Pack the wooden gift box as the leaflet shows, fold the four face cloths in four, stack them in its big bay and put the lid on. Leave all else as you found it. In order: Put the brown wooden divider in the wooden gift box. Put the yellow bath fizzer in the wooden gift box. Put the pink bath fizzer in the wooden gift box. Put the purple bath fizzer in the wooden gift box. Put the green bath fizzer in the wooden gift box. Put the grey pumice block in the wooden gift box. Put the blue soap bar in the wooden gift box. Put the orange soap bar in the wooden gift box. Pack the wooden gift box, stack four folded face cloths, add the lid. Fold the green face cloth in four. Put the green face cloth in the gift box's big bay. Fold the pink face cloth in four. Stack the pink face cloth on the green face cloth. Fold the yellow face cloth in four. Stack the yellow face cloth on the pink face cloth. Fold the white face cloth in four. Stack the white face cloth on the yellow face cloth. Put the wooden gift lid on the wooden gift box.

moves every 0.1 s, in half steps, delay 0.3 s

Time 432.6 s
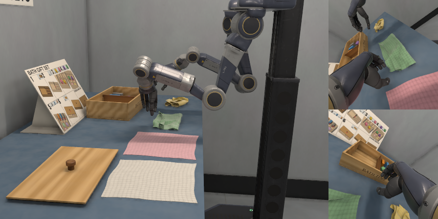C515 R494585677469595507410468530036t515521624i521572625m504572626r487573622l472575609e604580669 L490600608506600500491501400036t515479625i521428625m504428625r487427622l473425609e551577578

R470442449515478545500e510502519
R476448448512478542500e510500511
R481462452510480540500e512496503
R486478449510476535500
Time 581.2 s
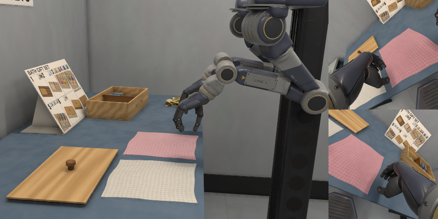C515 R532595590498600496401498514030t515525624i521569625m504570625r487570622l473572609e633562600 L525595535499600505599502485030t515476625i521431625m504431626r488430622l472428609e625563525

hold
hold
hold
hold
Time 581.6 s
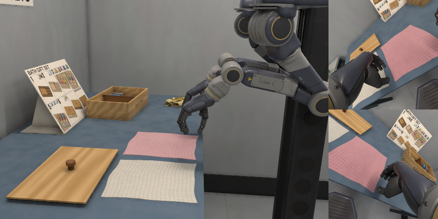C515 R534595585498600496401498514030t515525624i521569625m504570625r487570622l473572609e637562594 L528595530499600505599502485030t515476625i521431625m504431626r488430622l472428609e628563518

R502516500 L502516500
R501532502500498500500 L499532504500498500500
R503550503500496500500 L499550506500494500500
R503562505500494500500 L501562504500494500500
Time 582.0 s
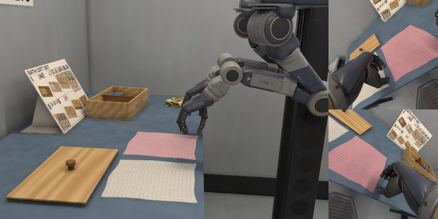C515 R534595586498600496401498514030t515525624i521569625m504570625r487570622l473572609e636562594 L528595530499600505599502485030t515476625i521431625m504431626r488430622l472428609e628563518

R503566505500494500500 L501566504500494500500e510492494
R503562503500496500500 L499564506500494500500
R503548503500496500500 L499550504
R501534502 L501534502500498502500
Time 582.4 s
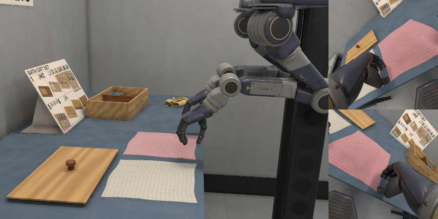C515 R535607586498600496401499511030t515525624i521569625m504570625r487570622l473572609e639560596 L528607531499600505599501489030t515476625i521431625m504431626r488430622l472428609e630561519

R500522500 L502522500
R500516500 L500516498
R500512500 L500512500
R500508500 L498508500
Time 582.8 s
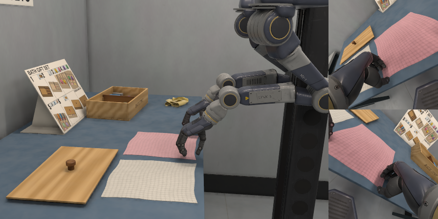C515 R535616587499600495400499508030t515525624i521569625m504570625r487570622l473572609e639560598 L527616532499600505600502491030t515476625i521431625m504431626r488430622l472428609e631560518

L500506500
R500504500
Lm500499500
hold
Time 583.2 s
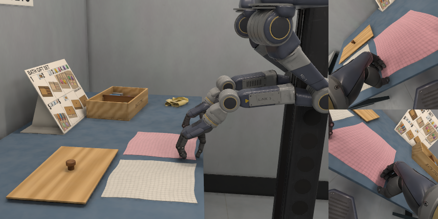C515 R535618587499600495400499508030t515525624i521569625m504570625r487570622l473572609e639560598 L527618532499600505600502492030t515476625i521431625m504431625r488430622l472428609e631560518

hold
R502502500501500504500 Lm501499500
R502504500500500506500 L500504502500500502500
R502504500500500506500 L500504502501500504500
R501504502501500504500 L501504502
Lm499500500
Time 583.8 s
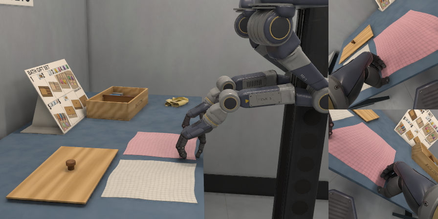C515 R535618587497600496400497508029t515525624i521569625m504569625r487570622l473572609e640560597 L527618532499600504600502492030t515475625i521431625m504431625r488430622l472428609e631560518

Rt500499500 Lt501500499
hold
Rt500499501
Lt502500500
Rt499499501 Lm500501500
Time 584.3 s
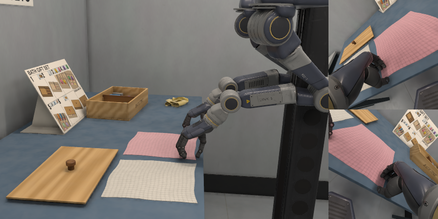C515 R535618587494600496401494509030t515525624i521569625m504570625r487570622l473572609e641558597 L527618532497600505600504491030t514476624i521431625m504430625r488430622l472428609e632559518

Lt502500501
Lm501501500
Rt499505500i500496500m500496500r500495500l500496500 Lt501498501i500504500m500504500r500505500l500504500
R502506499t499506500m500495500r500494500l500495500 L502504500t501496500m500505500l500505500
R504506499t500506499i500496500m500495500r500494500l500495500 L504504501t500495500i500504500m500505500r500505500l500505500
R504506501t500507499i500495500m500495500r500494500l500495500 L504504499t500495500i500505500m500505500r500505500l500505500
R504506501t500506499m500495500r500494500l500496500 L504504499t501496500m500505500r500505500l500505500
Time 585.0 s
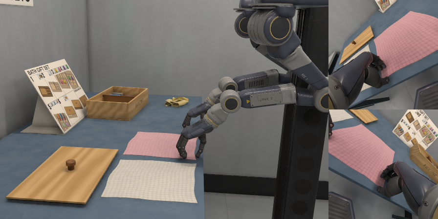C515 R535618587494600496401494509027t515525625i521567625m504568625r487567622l473570609e641558597 L528618532497600505600504492027t515475624i521432625m504433625r488433622l472430609e632559518

R504506499i500495500m500495500r500494500l500496500 L504504499t501496500i500505500m500505500r500505500l500505500
R504506499t499505500i500495500m500495500r500494500l500496500 L504504499t501495500i500505500m500505500r500506500l500505500
R504506499t500505500i500495500m500495500r500494500l500496500 L504504499i500505500m500506500r500505500l500505500
R504506501t500505500i500495500m500495500r500494499l500496500 L506504500t500495500i500505500m500506499r500506500l500505500
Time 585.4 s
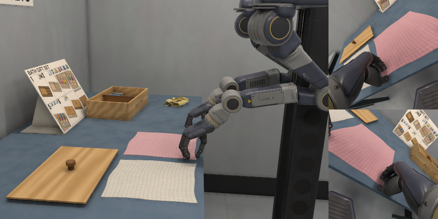C515 R537618587494600496401494508015t515531624i521561625m504561625r487559622l473563609e642557597 L529618532497600505600504491016t514470624i521439625m504439626r488440622l472437609e633558518

R504506499t500506500i500495500m500495500r500494499l500496500 L506506500t500495500i500505500m500502499r500506500l500505500
R504506499t499506500i500495500m500494500r500494500l500496500 L507506498t500495500i500505500m500500499r500506500l500505500
R504506501t500506500i500494500m500494500l500496500 Lt500495500i500505500r500506500l500505500
R502506500t500508499i500494499m500494499l500496500 L502504499t500495500i500506500l500506500
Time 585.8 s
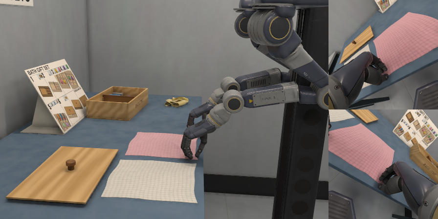C515 R537618587494600496401494508006t516534625i521556626m504555626r487552622l473559609e643556597 L530618532496600505600504491007t515465624i521444625m504442626r488446622l472443609e634557518

R502506500500500500500t500508499i500495499m500494499l500496500 Lt500495500i500506499
Rt500507499i500496499m500499499l500496500 Lt500493500
Rt500507499l500496500
Rt501514495i499491497m501495498 Lt500491497i499505498m500502499l500499500
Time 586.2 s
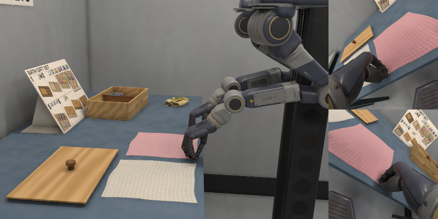C515 R538618587493600496401494508000t515540625i521551626m503551626r487547622l473554609e643555597 L530618532497600505600504492001t515460625i521449626m504441625r488452622l472449610e634557518

Rt503526488i498485494m501490496 Lt502477491i498514494m501507498l501500500
Rt505535480i497479490m502487494 Lt504465483i497521490m501510496
Rt505534481 Lt505463480i498523489m501510496l500501500
Lt506464481
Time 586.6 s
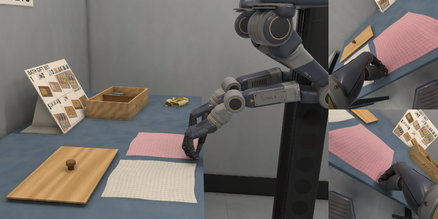C515 R538618587493600496401494508000t514543625i522551626m504549625r487547622l472549609e643555597 L531618532497600505600504492000t515458626i521449626m504442625r488453622l472451609e634557518

R500504500t506526485
hold
Lt507472484
hold
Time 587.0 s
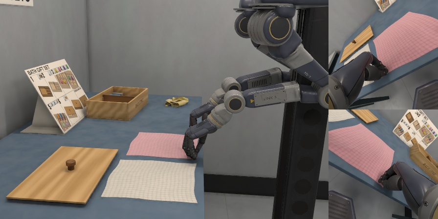C515 R538618587493600496401494508000t513552621i522548625m502547624r487547622l473549609e644555597 L531618532497600505600504492000t512449622i522453625m505445624r488453622l473451609e634557518

hold
hold
Lm500508496
hold
hold
Lt507472484
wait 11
R498500500 L498498500
R498494500 L496492501
R496486501 L496486501
R494482500 L496482501
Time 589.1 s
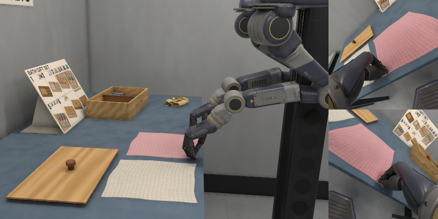C515 R538618587494600496401494508000t513552621i522548625m502546624r487547622l473549609e643555597 L531618532497600505600504492000t512449622i522453625m504445624r488453622l472451609e634557518

R494480500 L496482501
R494480500 L494482500t505486492i498509495m501505498r500496500l500497500
R496484499t501491503i500503501m502504501r500504500l500504500 L494484500t504491494i499506497m500503499l500496500
R498490500t501491502 L496490499t503489493i500507497
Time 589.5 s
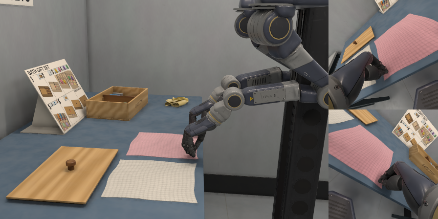C515 R537615587494600496401494508000t513552621i522548625m502547625r487547622l473549609e643556597 L530615532497600505600504492000t512449622i522453625m503445625r488453622l472451609e634557518

R498496500t500491502i501502501 L500496500t502497498i501502500m500501500r500499500
Rt500495500m500502500 Lt501504501i501498501m500499501
Rt499495501 L500502500
Rt499495500i501500500m499502501 Lt501503500
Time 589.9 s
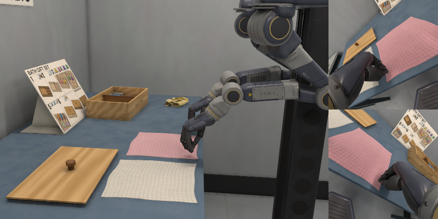C515 R536612587494600496401494508000t514550622i522551626m504549625r487550622l473552609e643556597 L528611532497600505600504492000t512449621i522453624m503444625r488449622l473448609e633558518

Rt498497500 L500502500
Rt498496500
Lt501501500
hold
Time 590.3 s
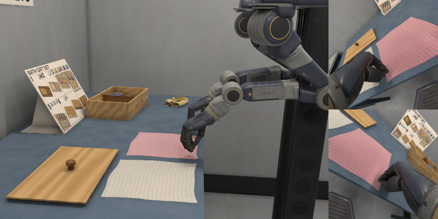C515 R536611587494600496401494508000t514548621i523550626m503548624r487551622l472553609e643556597 L529611532497600505600504492000t512452621i523452625m503443626r488449622l473447609e633558518

Ri501502501m499503502 Li501498501
Rt497496500 Lm500501500
R500502502i501503501 Lm501501499
L498502500
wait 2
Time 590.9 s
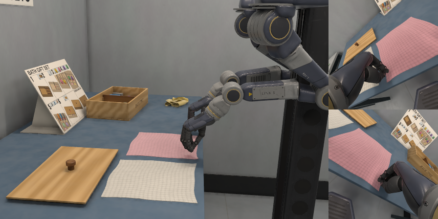C515 R536611587494600496401494508000t514547620i525551626m503548625r487551622l472553609e643556597 L529611532497600505600504492000t511453621i523451625m503443626r488449622l473447609e633558518

Ri500499500 Lm500502499
Ri499498499
R489500501t498497501i499500500m500502500r500502500l500501500 L491500502t501503501i500497501m500501500r500499500l500498500
R472496503t498489502i499506501m500508500r500508500l499508501 L474496506t501511502i501491502m500495500r499492500l499494500
R450490508499500498500t498481502i500514501m499515501r500515500l499511501 L450490508499500498500t501519502i502484502m500491500r500485500l499486500
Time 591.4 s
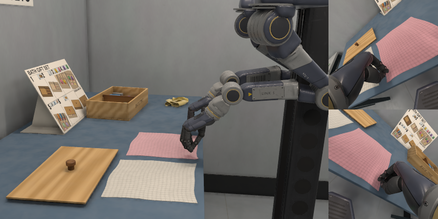C515 R536611587494600496401494508000t513545620i525552626m502550626r487551622l472553609e643556597 L528611532497600505600504492000t512453621i524451625m504444625r488449622l473447609e633558518

R429486513499500496500t499481502i499517501m500517501r501512500l500512500 L429486511499500496500t501520501i500484500m500489500r500488500l500488500
R416484514500500494500t501488501i500515500m501511499r501509500 L417484512500500494500t501513501i500487500r501491500l500491500
R414484513t502495501i498506499r500505500l501507499 L414484513i498492499r500495500l501493500
R416486514501500496500t502499501m501501499 L417486512501500496500r500496500
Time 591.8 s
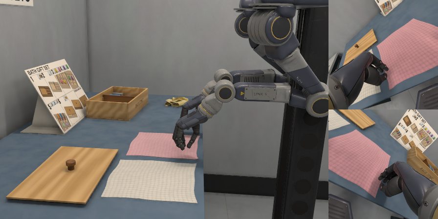C515 R528610588495600496400495508013t511532622i524560627m502561627r487561622l472562610e637563598 L521609533498600504600503492011t513466623i524442627m504438625r487439622l472438610e627564519

R417490512 L418490512t501500500i498499499m500499500l500497500
R416498514499500498500t501501501 L418498514500500498500t501500500
R416506514t501501501l500501500 L416506514
R415510511 L416510514t501500501i499500500
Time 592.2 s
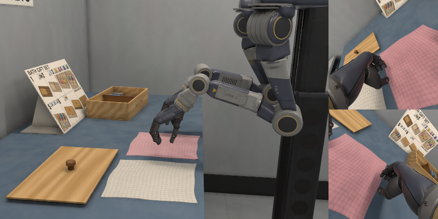C515 R509606591498600496400499508030t512524623i522569626m503569625r487568622l472570609e613578603 L502606536502600504600499491029t513475624i523431626m504432625r488432622l473429609e601579513

R417512512t501500500 L416512514
R427510510t501500500 L427510512
R444508508t501501500i499499499m501500500 L444506508
R466504506 L466504506
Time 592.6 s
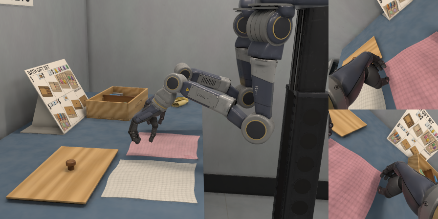C515 R490607594500600496400500508029t513525624i522569626m503569625r487568622l472571609e590583612 L483608539503600504600498491029t514475624i521431626m504432625r488431622l472429609e576583500

hold
R500500500t501500500
hold
hold
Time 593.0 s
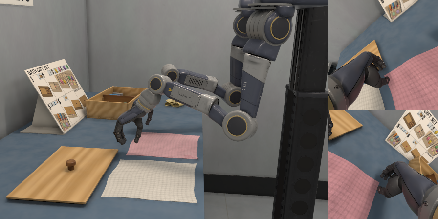C515 R479609595500600495400500508028t514526624i521568625m504569625r487569622l472571609e577582617 L472609540503600504600498492029t515475624i521431626m504431625r488431622l472429609e561580496

hold
hold
hold
R504500499
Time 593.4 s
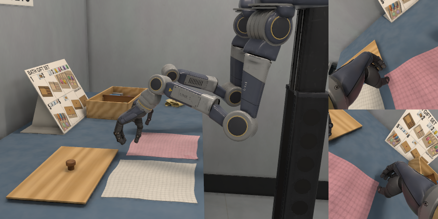C515 R479609595499600495400500508028t515526624i521568625m504569625r487569622l472571609e577582617 L472609540502600504600498492029t515475624i521431626m504431625r488431622l472429609e561580496

L504500499
hold
R502500500 L502500500
hold
R502502500
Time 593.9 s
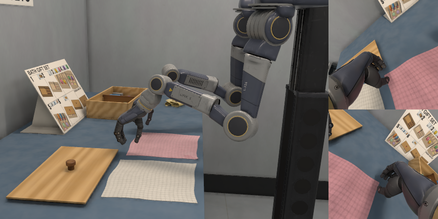C515 R479609595499600495400500508028t515526624i521568625m504569625r487569622l472571609e577582617 L473609540502600504600498492029t515475624i521431626m504431625r488431622l472429609e561580496

R502508499 L503508497
R503518497 L504518493
R502526492 L506526491
R502532492 L506530491
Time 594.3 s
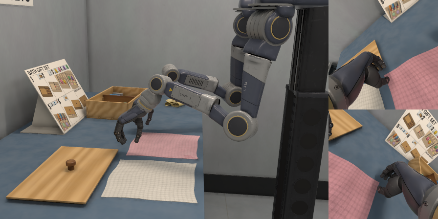C515 R480609595499600495400500508028t515526624i521568625m504569625r487569622l472571609e578582617 L473609540502600504600498491029t515475624i521431626m504431625r488431622l472429609e562580496

R503528495 L504528493
R503520497 L503520495
R500514498 L502516499
R502512500 L502514500
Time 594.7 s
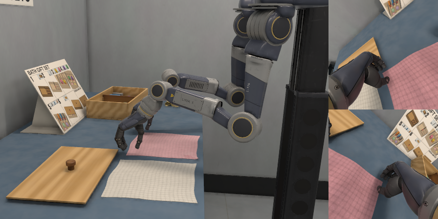C515 R480615594499600495400500508028t515526624i521568625m504569625r487569622l472571609e579582617 L473615539502600504600498492029t515475625i521431626m504431625r488431622l472429609e565581497

R502510500 L502510500
R502506500 L502506500
R502504500
hold
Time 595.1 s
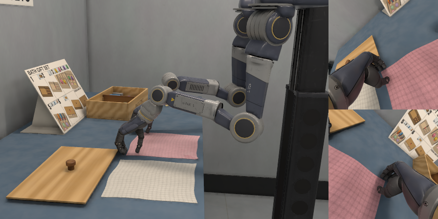C515 R480618594499600495400500508028t515526624i521568625m504569625r487569622l472571609e580582616 L474618538502600504600498492029t515475625i521431626m504431625r488431622l472429609e566581497

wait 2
Lt500499500
Rt500500501
Rm499499500
hold
Rt500504500i500497500m500496500r500495500l500496500 Lt500495500i500506500m500504501r500505500l500505500
R500504500t500506500m500495500r500494500l500495500 L500502500i500507500m500505500r500506500
R498504500t500506500i500496501m500495500r500494500l500495500 L498502500t500495500i500507500m500505500r500506500l500505500
R496504501t500504499i500496500m500495499r500494500l500495500 L496504499t500495500i500507500m500506500r500506500l500506500
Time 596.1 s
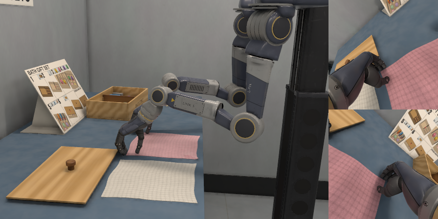C515 R480618594499600495400500508027t515526625i521568625m503568625r487568622l472571609e580582616 L474618538502600504600498492028t515475625i521431626m504432625r488431622l472429609e566581497

R494504500t500502499i500495500m500495500r500494500l500495500 L496502501t500495500i500507500m500506500r500506500l500506500
R494504500i500494500m500495500r500494500l500495500 L496502501t500495500i500507500m500506500r500506500l500506500
R494504500i500495500m500495500r500494500l500495500 Lt500495499i500508499m500506499r500506500l500506500
R496504501i500494500m500495500r500494500l500495500 L498502500t500495500i500508499m500506500r500506500l500506500
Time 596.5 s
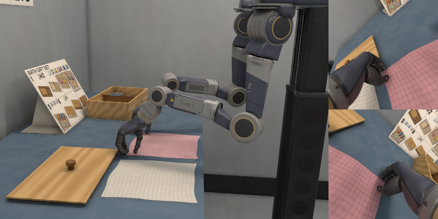C515 R479618594500600495400500508020t515527625i521563625m504561625r487560622l472564609e579582616 L473618538502600504600498491015t515469625i521440626m504438626r488439622l472437610e566581497

R496504501i500494500m500495500r500494500l500495500 L496502501t500495500i500507499m500505500r500506499l500506500e492498492
R494504500i500494500m500495500r500494499l500495500 L496502501t500495500i500506499m500505500r500506499l500506500
R494504500i500494499m500495500r500495499l500495500 L496502499t500492500m500506500r500506500l500506500
Ri500494499m500495500l501495500 L496504499t500491499m500506499
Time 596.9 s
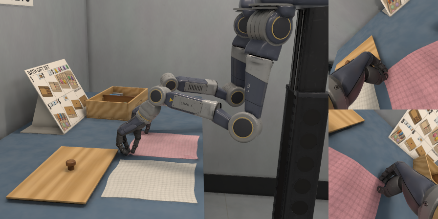C515 R478618594500600495400500508016t515525625i521556626m504555625r487553622l472558609e578582617 L472618539502600504600498492002t515464625i521449626m504445626r488447622l472444610e565581497

Rt500507499i500497500m500499500l501495500 Lt500490499r500502500
Rt501521495i499493497m501497498 Lt501487495i499503499
Rt503534489i499487494m501494496 Lt503474489i498510496m501505497
Rt504538484i498484492m501490495 Lt505461481i497518491m501510495
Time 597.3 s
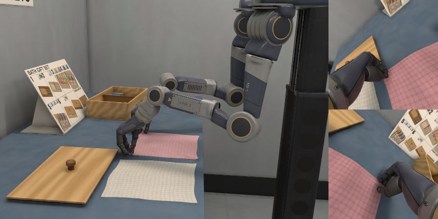C515 R478618594500600495400500508010t515524625i521549625m504549626r487547621l472552609e577582617 L471618539502600504600498491000t514463626i521452625m503451626r487453622l472450610e563581496

Rt504535484 Lt506461481i498521489m501510495
Rm501493497
Rt505533484i497484491m501492496 Lt505466482
Ri497483491
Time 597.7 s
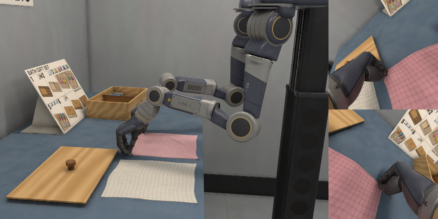C515 R477618594499600495400500508000t515535623i522545624m504546623r487547621l473549609e577582617 L471618538502600504600498492000t514455624i521450626m504453625r487453622l472451610e563581496

Rm499491496 Lt504465481
R500504502
hold
Rt506533484
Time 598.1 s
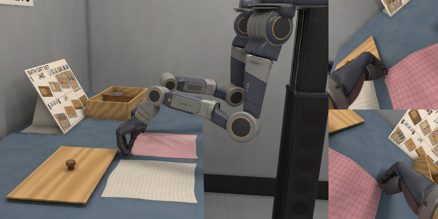C515 R477618594499600495400500508000t514537623i521547624m503546624r487547621l473549609e577582617 L471618538502600504600498492000t516454625i522449626m507454625r487453622l472451610e563581496

L500502500
R501500502 L502498500
R502494500 L502492500
R502486500 L504484501
R504480499 L506478500
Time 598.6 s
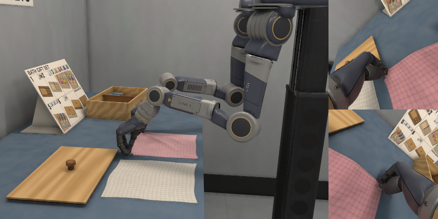C515 R477618594499600495400500508000t514538623i521547625m504546625r487547621l473549609e577582617 L471618538502600504600498491000t516454625i522448626m507454625r487453622l472451610e563581496

R506478500 L506478500
R506478500 L506480500
R504482501 L504484499
R502488500 L502488499t499503500i499502500m497496501r500496500l500496500
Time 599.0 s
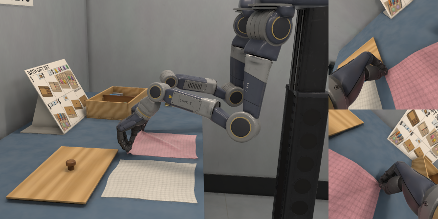C515 R478614594499600495400500509000t514538623i521547625m504546625r487547621l473549609e577582617 L472614538502600504600498491000t516454625i522448626m507454625r487453622l472451610e563581496

R502494499 L502494500i499501500
Lt499502499i500502499m497496501
Lt499497498i500504499m498498500
hold
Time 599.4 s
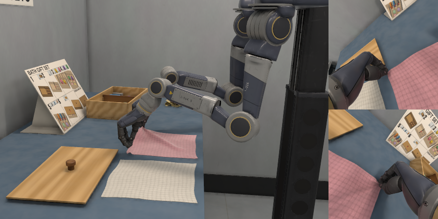C515 R478611594499600495400500508000t514538623i521547625m504546625r487547621l473549609e577582617 L472611538502600504600498492000t516455625i522447626m506453625r487451621l472449610e563581495

Lt500498499i499502499
hold
Li500501499
Lt501498499
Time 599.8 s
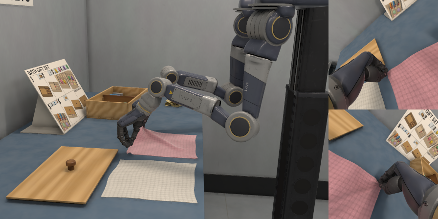C515 R478611594499600495400500508000t514538623i521547625m504546625r487547621l473549609e577582617 L472611539502600504600498492000t514456624i522448626m503450625r487449622l472447610e563581495

Lm501500500
hold
hold
Lt501496499
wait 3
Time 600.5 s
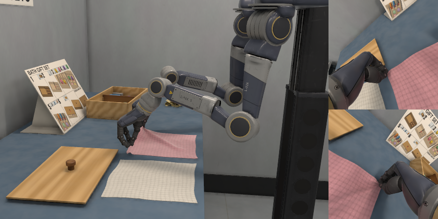C515 R478611594499600495400500508000t514538623i521547625m504546625r487547621l473549609e577582617 L472611538502600504600498492000t513459624i522451625m504450625r487449622l472447610e563581495

Lt501497499
Li500498500
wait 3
Li501498500
hold
Lt500497498
hold
Lt500496498m500501500
Li500497501
Lt501500500i501493502m500497501r500497500l500497500
Lt500509501i502487502m500491501r500491500l500492500
L501502502500500502500t500517501i501482501m500487501r500488500l500484500
L503504505498500501500t500516500i500483500m500485500r500486500l500487500
Li499491498r500490500l500491499
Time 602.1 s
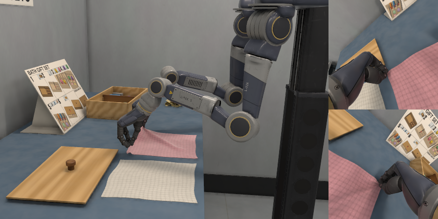C515 R478611594499600495400500508000t514538623i521547625m504546625r487547621l473549609e577582617 L472611538502600504600498492000t513459623i522449626m504450625r487449622l472446610e563581495

L501502502t501504500i499495498m500494499r500494500l500496499
L501504504500500502500t501501500i499499499
L503504505l500499500
L503504505498500501500t500499500
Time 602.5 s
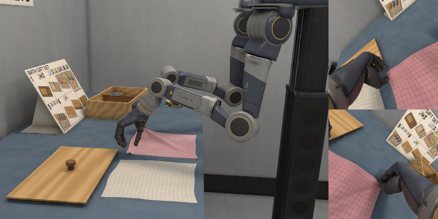C515 R478611594499600495400500508000t514538623i521547625m504546625r487547621l473549609e577582617 L473611539502600503600499492027t514475624i523432627m504434626r487434621l472431609e563581496

L503504505
L503506503t501499501i499501500
L501508502
L501512502
